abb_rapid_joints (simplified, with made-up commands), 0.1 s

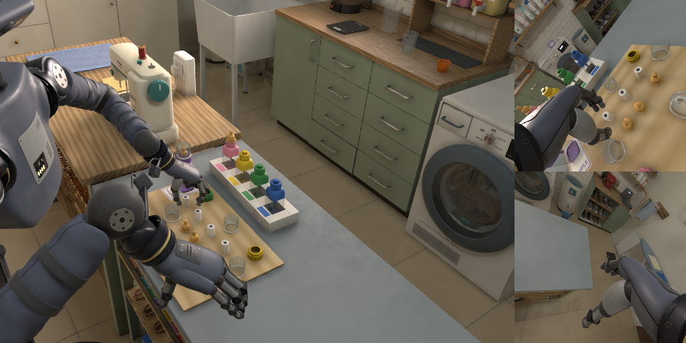R joints 42 74 -13 118 72 -90 31, 474 -385 378, 0 0 -100, 100 0 0, 96, tips 15 -12 123, 21 106 124, 4 106 125, -13 107 122, -28 104 102. L joints 19 57 -50 132 15 -79 70, 413 225 96, 0 0 -100, -99 -11 0, 40, tips 15 -19 125, 24 -74 125, 6 -74 125, -10 -40 66, -21 -39 59. Torso joints 817. Base. Camera 507 -902 987, 7 82 -57, 100 -6 4
T_ROB_R: MoveAbsJ [41.6,74.4,-13.0,118.4,72.5,-90.4,30.7], v10, fine, tool0;
T_ROB_R: g_MoveTo 96.0;
T_ROB_R: Set_thumb [14.9,-12.0,123.1];
T_ROB_R: Set_index [21.1,105.6,124.2];
T_ROB_R: Set_middle [3.9,106.3,125.3];
T_ROB_R: Set_ring [-12.5,106.7,121.6];
T_ROB_R: Set_little [-28.2,104.4,102.2];
T_ROB_L: MoveAbsJ [18.7,56.9,-50.1,132.4,14.5,-79.0,69.8], v10, fine, tool0;
T_ROB_L: g_MoveTo 40.3;
T_ROB_L: Set_thumb [14.9,-18.8,124.8];
T_ROB_L: Set_index [24.1,-73.7,125.2];
T_ROB_L: Set_middle [5.8,-74.4,125.0];
T_ROB_L: Set_ring [-9.9,-40.0,66.2];
T_ROB_L: Set_little [-21.1,-38.9,59.4];
Set_torso [816.6];
Set_base [0.0,0.0,0.0];

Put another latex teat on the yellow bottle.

T_ROB_R: MoveAbsJ [41.6,74.4,-13.0,118.4,72.5,-90.4,30.8], v10, fine, tool0;
T_ROB_L: MoveAbsJ [17.0,52.6,-53.1,131.6,9.0,-80.0,70.2], v300, fine, tool0;
T_ROB_L: g_MoveTo 40.7;
T_ROB_L: Set_thumb [14.8,-18.9,124.9];
T_ROB_L: Set_index [24.0,-73.4,125.2];
T_ROB_L: Set_middle [5.8,-74.8,125.0];
T_ROB_L: Set_ring [-10.0,-40.0,66.0];
T_ROB_L: Set_little [-20.8,-38.9,59.4];
Set_base [-0.1,0.0,0.0];
